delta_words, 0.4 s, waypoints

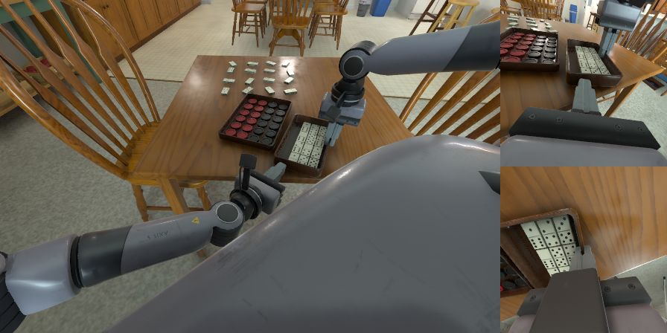R 223 375 438, 1 100 0, 92 -1 -40, 4. L 72 378 328, 56 23 79, 82 -1 -58, 0. Camera 403, 0 74 67, 100 0 0

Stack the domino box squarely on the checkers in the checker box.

R right 0 tipaway 0 close 4 L right 5 up 1 away 10
